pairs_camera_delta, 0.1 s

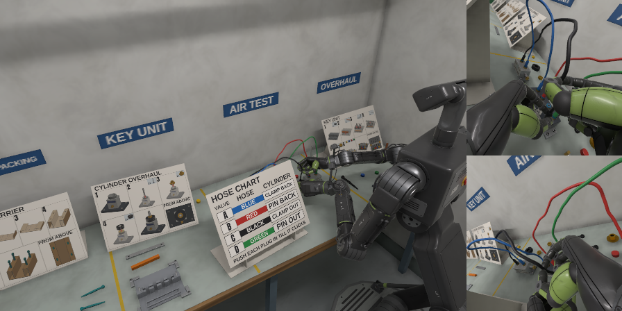R 324 83 1493, -76 63 -15, -50 -43 75, 0, tips 18 35 106, 20 51 108, 7 45 63, -11 43 56, -22 42 51. L 340 132 1547, -21 -10 97, 97 -18 19, 0, tips 15 -36 124, 16 -56 125, 7 -45 63, -10 -43 56, -22 -42 51. Base. Camera 1055, -5 -85 -52

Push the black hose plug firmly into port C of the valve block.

R: position x=-16 y=+0 z=+1 rotation rx=+0.1 ry=+0.0 rz=+0.0 grip=+1 thumb thumb_x=+0 thumb_y=+11 thumb_z=-5 index index_x=+1 index_y=-11 index_z=-7 middle middle_x=+0 middle_y=+0 middle_z=+0 ring ring_x=+0 ring_y=+0 ring_z=+0 little little_x=+1 little_y=-1 little_z=+0 | L: position x=-16 y=+1 z=+1 thumb thumb_x=+4 thumb_y=-30 thumb_z=-15 index index_x=+7 index_y=+31 index_z=-17 middle middle_x=+0 middle_y=+0 middle_z=-1 ring ring_x=+0 ring_y=+0 ring_z=+0 little little_x=+1 little_y=+1 little_z=+1 | base forward=+0 left=+0 turn_left=+0.0
